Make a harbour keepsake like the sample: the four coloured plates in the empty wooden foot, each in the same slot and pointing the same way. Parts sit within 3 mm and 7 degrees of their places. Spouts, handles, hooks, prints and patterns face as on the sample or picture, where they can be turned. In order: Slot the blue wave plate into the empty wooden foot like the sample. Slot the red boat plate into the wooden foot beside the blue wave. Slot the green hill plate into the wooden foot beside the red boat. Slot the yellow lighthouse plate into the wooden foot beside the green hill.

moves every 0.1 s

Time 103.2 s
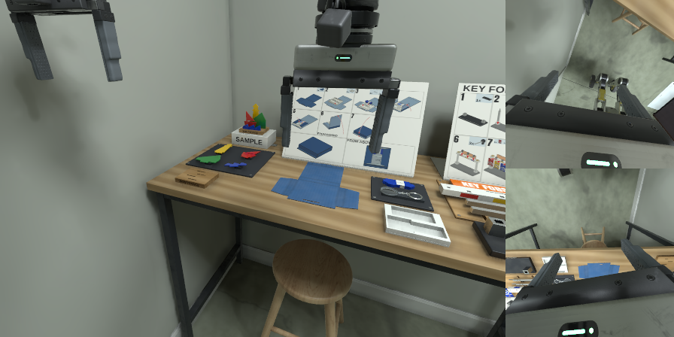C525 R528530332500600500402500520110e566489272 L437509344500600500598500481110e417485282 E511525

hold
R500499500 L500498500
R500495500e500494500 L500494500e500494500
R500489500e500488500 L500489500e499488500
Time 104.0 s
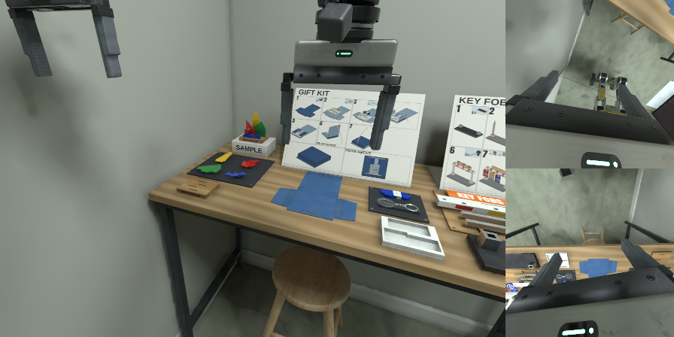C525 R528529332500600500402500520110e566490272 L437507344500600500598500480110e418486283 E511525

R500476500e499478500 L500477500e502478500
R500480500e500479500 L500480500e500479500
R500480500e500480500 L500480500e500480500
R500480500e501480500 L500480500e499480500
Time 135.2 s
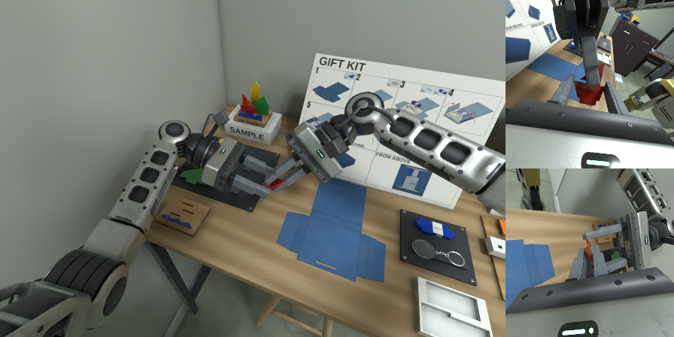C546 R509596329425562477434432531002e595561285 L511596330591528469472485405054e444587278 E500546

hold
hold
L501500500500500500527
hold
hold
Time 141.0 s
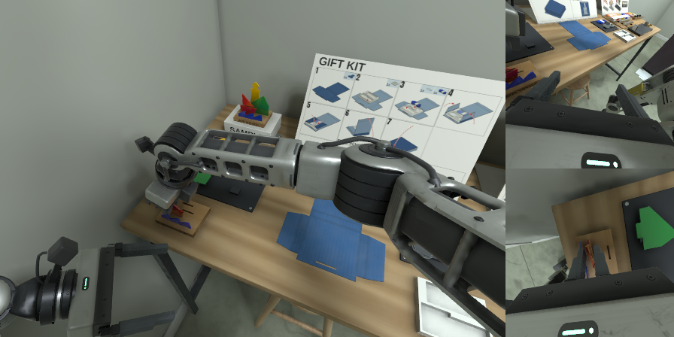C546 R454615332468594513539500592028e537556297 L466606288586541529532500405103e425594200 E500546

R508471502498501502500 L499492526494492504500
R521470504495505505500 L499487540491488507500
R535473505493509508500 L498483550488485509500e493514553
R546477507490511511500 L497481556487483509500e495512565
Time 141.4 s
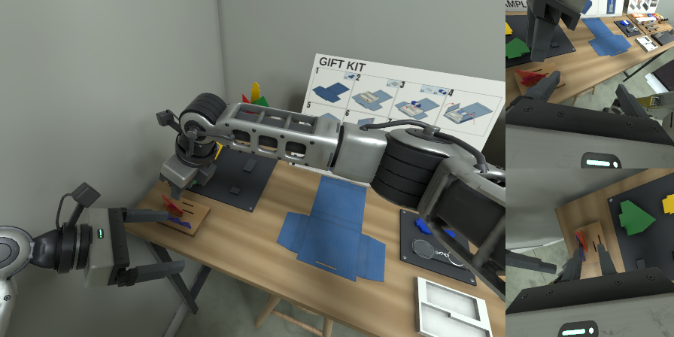C546 R465603333461591510547511588030e550553301 L466600306575555537549491413103e423598216 E500546

R551479507488512513500 L497481556487482509500e497506571
R553480508488513513500 L497483555487482510500e499499573
R552479508488513513500 L496487554487482511500e503492572
R550478506487514515500 L496499552486483512500
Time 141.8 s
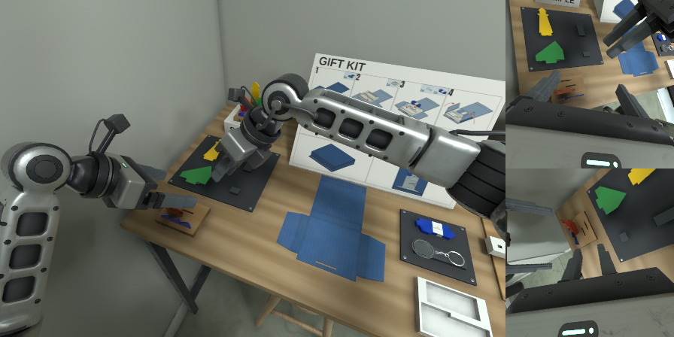C546 R487594337444583503558536573030e575555297 L464594329555573542571485431103e422598247 E500546

R548477505486515516500 L495512549486484514500
R546477504485515516500 L495522546486485517500
R542478503486514515500 L494528543486486518500
R532483502489511512500 L494531540486487517500
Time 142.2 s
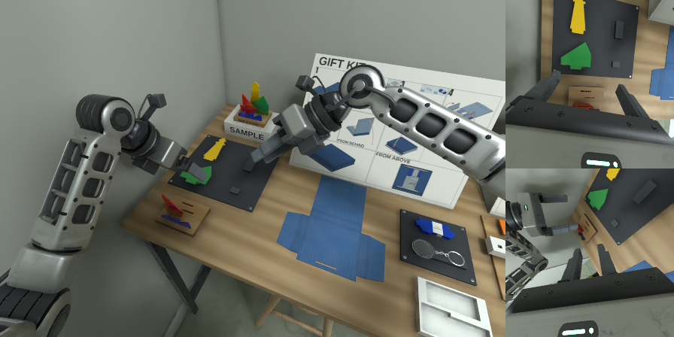C546 R506584338427569502560562550030e594558287 L462603349526591533587493451103e426590269 E500546

R521488502493507508500 L495532536487488515500
R510494501497504503500 L497530525491492511500
L500527514495496506500
R499500500500500500500 L501519506498498502500
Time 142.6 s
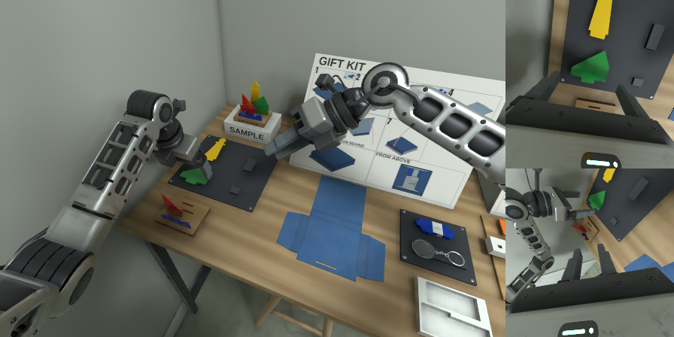C546 R510582338424565503560567544030e599558284 L461614358510597524592500461103e433584280 E500546

L501510502
L501504500500500500500
hold
hold
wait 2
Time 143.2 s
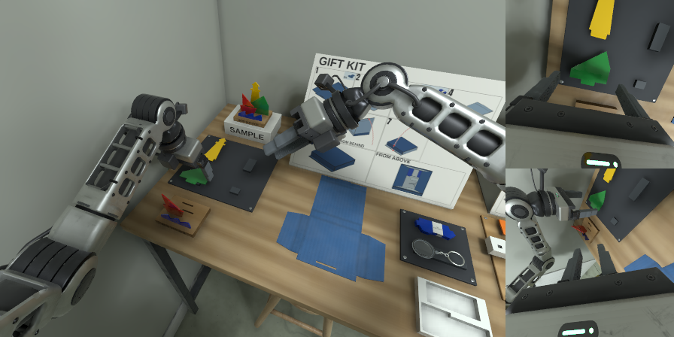C546 R510582338424565503559567545030e599558284 L461616358509597523592500462103e434584280 E500546

L500506500498500501500
L500512501497500501500
L501519503496501501500
L501522504496501501500
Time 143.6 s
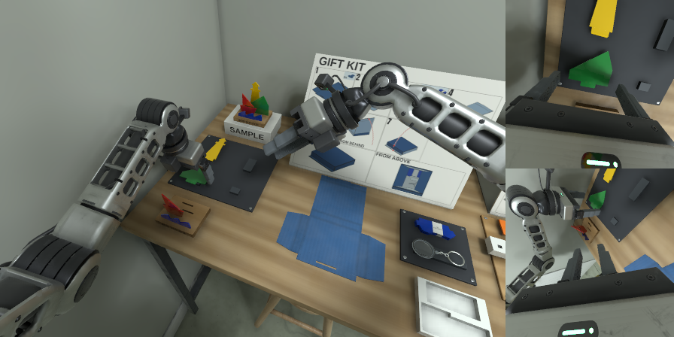C546 R510582338424565503559567545030e599558284 L461621359508598519592500461103e435583281 E500546

L501516503498500501500
L501506501500500501460
L500501500500500500460
L500500500500500500460
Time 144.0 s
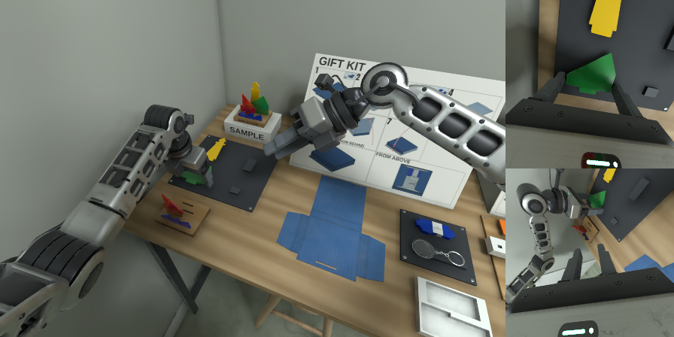C546 R510582338424565503559567545030e599558284 L461625360507598517592500461079e436583282 E500546

L500500500500500500460
L500500500500500500490
L500498500501500500490
L501493500502500499490
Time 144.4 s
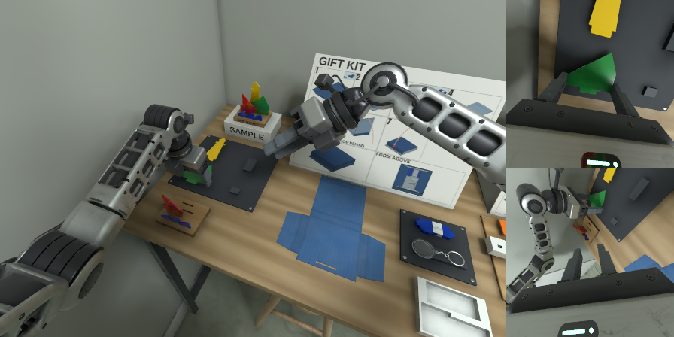C546 R510582338424565503559567545030e599558284 L461625360507598518592500461079e436583282 E500546

L504484497505503497500
L510476494509506494500
L520473487514511491500
L529474482518516488500
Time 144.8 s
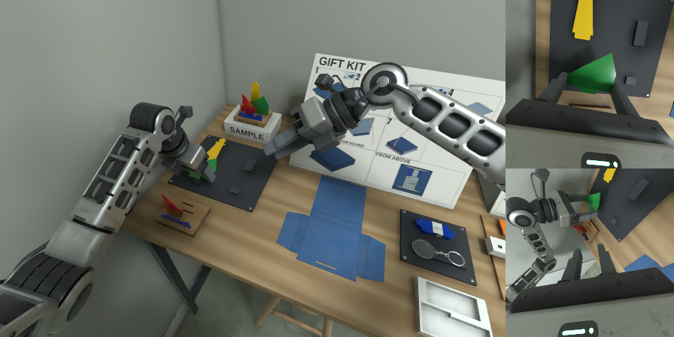C546 R510582338424565503559567545030e599558284 L468615356520592532587498450079e433587276 E500546

L535474478520519486500
L537474477521520486500
L539476476521520486500
L540477475520520486500e499514469
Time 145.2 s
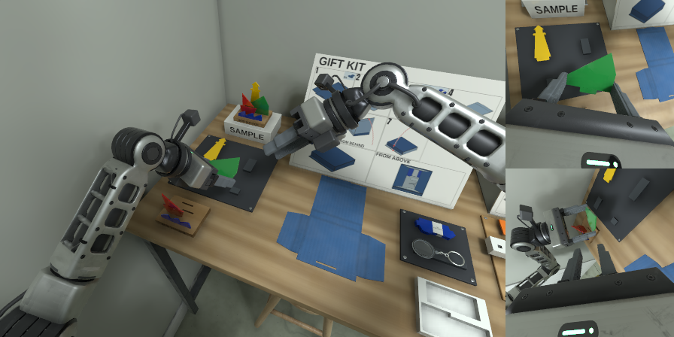C546 R510582338424565503559567545030e599558284 L484604346549573548568501427079e429595262 E500546

L538478476519519487500
L534481478518517488500
L523487484512512492500
L512493491506507495500
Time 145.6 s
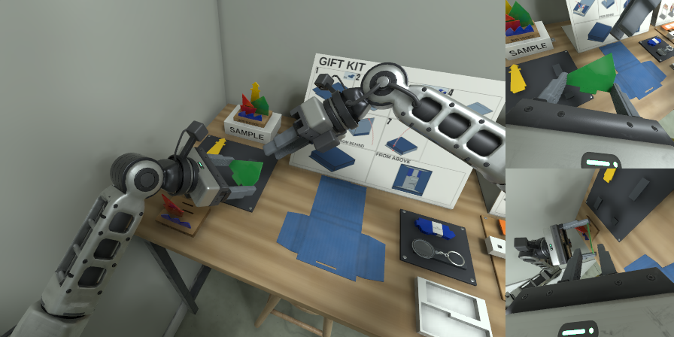C546 R510582338424565503559567545030e599558284 L496597338569553549552510415079e429598253 E500546

L505497497
hold
L500501500500500500500
hold
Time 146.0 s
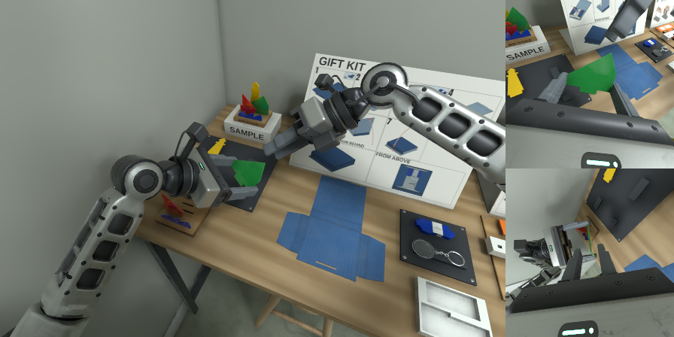C546 R510582338424565503559567545030e599558284 L496597337571552548551510414079e429598252 E500546

hold
hold
R495505500499500500496
R489510499499501500500
R481517499
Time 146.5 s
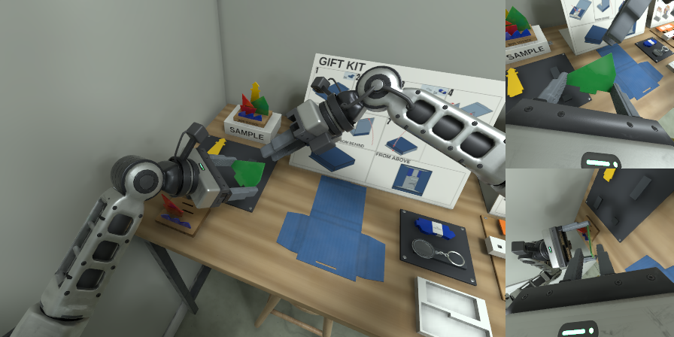C546 R508583338424565502559568544026e598559285 L496597337571552548551510414079e428599252 E500546

R476521500
R482516501
R492507501499500500474
hold
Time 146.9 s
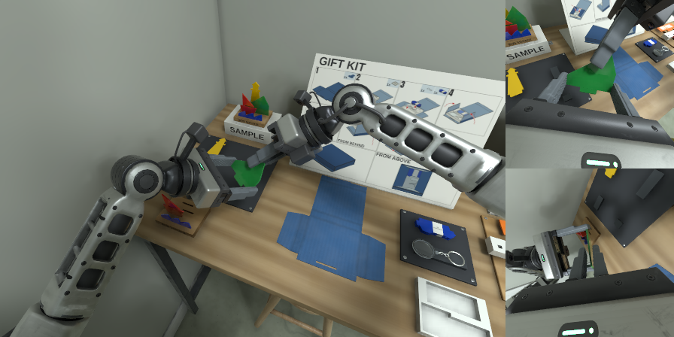C546 R501590339424565502560568543002e593562286 L496597337570552548551510415079e429598252 E500546

hold
hold
L500500500501500500527
hold
R500500500500500500500 L500500500500500500500
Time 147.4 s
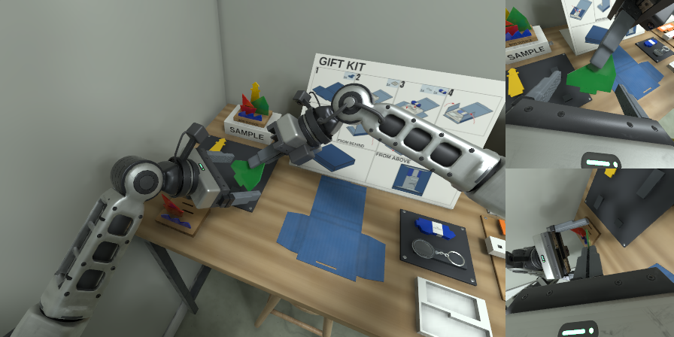C546 R500590339424565502560568543002e593562286 L496597337570552549551511415101e428599252 E500546

hold
L500499500
R501498500 L497497498
R503496501 L492495494
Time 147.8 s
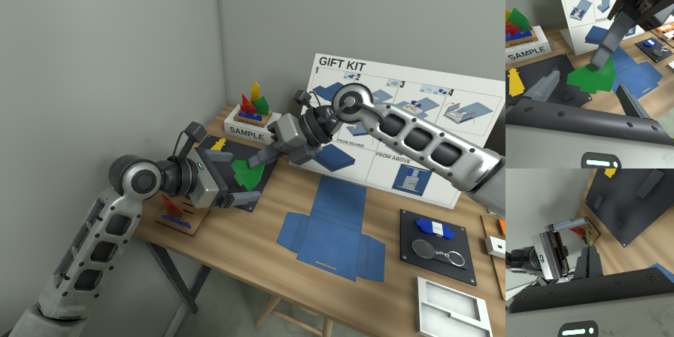C546 R501589339424565502560568543002e593562286 L495596337570552549551511415106e428598252 E500546

R503493502502498498500 L481491484500501499500
R500493501505495495500 L472488473500502498500
R486500497509490490500 L469495461501504495500e472498459
R472508492513486485500 L470505453501506493500e473496443
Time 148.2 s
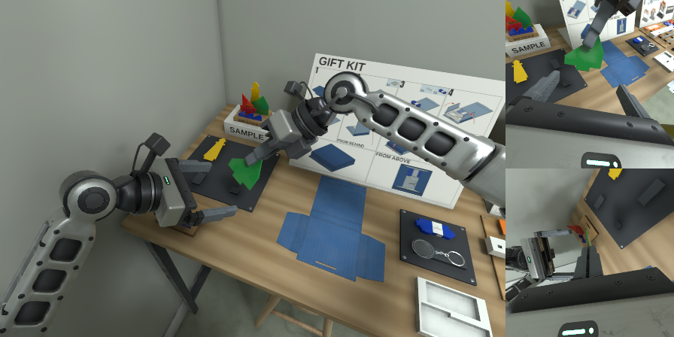C546 R497589338431573501561557555002e591559289 L484593323575548546548509413106e419598241 E500546

R463514490515484482500e464493521 L472512448501506492500e474491434
R460515489516483482500 L474515445501506492500e477484432
R459516488516482482500 L475515445501506492500e483479433
R459516488516482482500 L477513449502505493500e490476440
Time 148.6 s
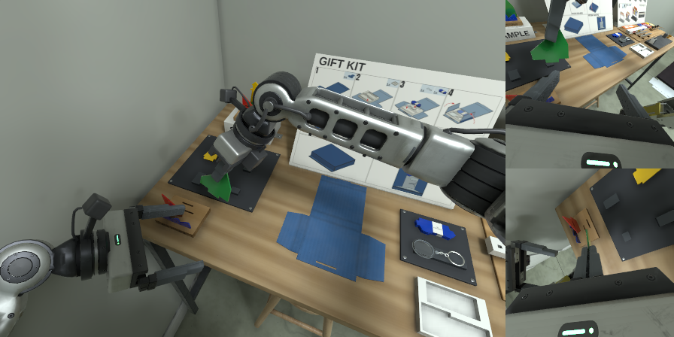C546 R480595333453588505554525580002e573555298 L473599300583539540541505409106e409592213 E500546

R461517489515483483500 L483510462501504495500e496481457
R465517490513485486500 L489506476501503497500
R475519494509490491500 L495504489
R485520498505494495500
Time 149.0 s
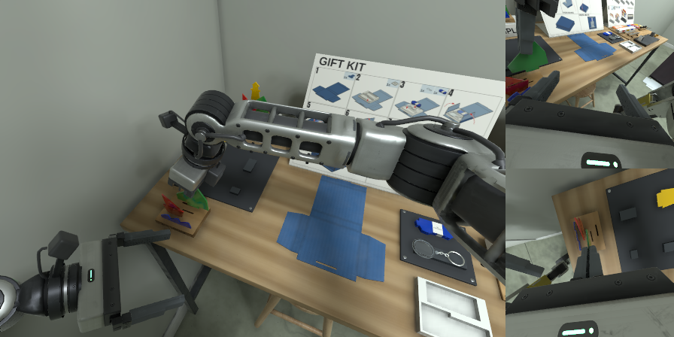C546 R467603330468594513540501592002e555552301 L469601291586535537538505408106e408586200 E500546

R493515500
R497508500 L500500500
hold
hold
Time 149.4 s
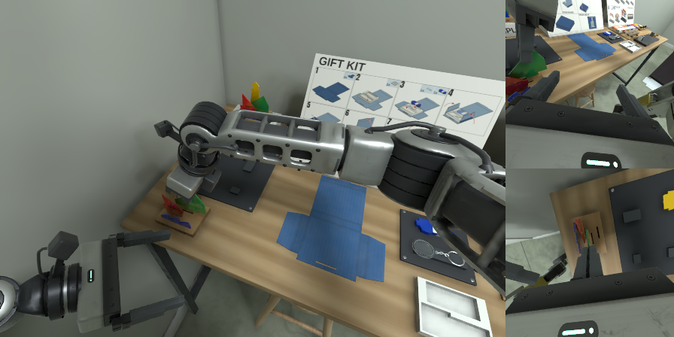C546 R466606330468594513539500592002e552553301 L469601291586535537538505408106e408586200 E500546

R500500500
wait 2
R499501501
R497503502
R494506504
R492509506501499500500
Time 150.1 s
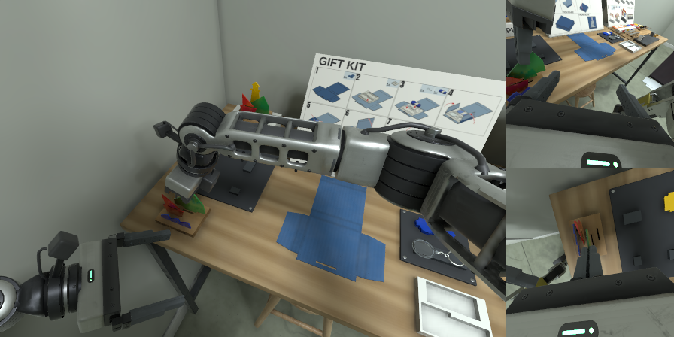C546 R465608331468594513539501592002e550554300 L469601291586535537538505408106e408586200 E500546

R493510507
R494510505
R497509503
R499509501
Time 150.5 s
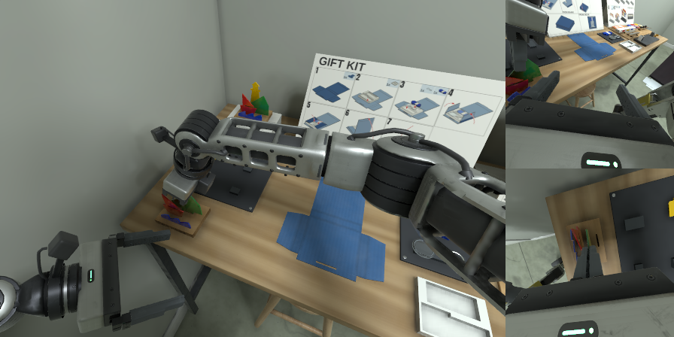C546 R462612333468594513538500592002e547555299 L469601291586535537538505408106e408586200 E500546

R500509500
R500510500
R500510500
R500508500
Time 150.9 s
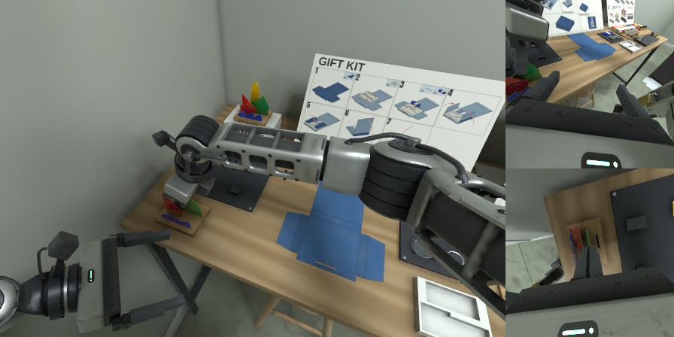C546 R462614333468594514538500593002e546556299 L469601291586535537538505408106e408586200 E500546

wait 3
R500504500
R500502500500500500514
R500501500
hold
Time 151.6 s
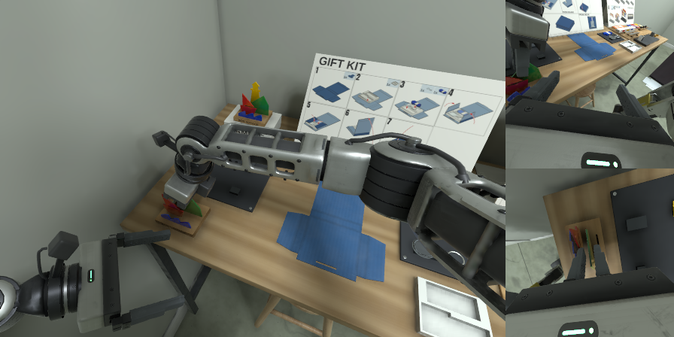C546 R462614333468594514538500593017e547556299 L469601291586535537538505408106e408586200 E500546

hold
R500499500 L500500501500500500460
R500496500 L500500504499499500460
R501491500500500500514 L500499511498497501468
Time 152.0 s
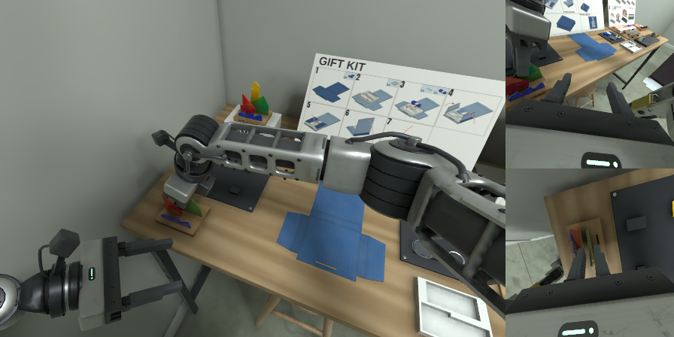C546 R462614333468594514538500593016e547556299 L469601292586535538539504408066e408586200 E500546

R503481501499501500500 L500497526496493504500
R507472501498502501500 L500496542494489507500
R519469504495504505500 L500495553492485509500e502518550
R533472507492507508500 L499494559492483510500e509519558
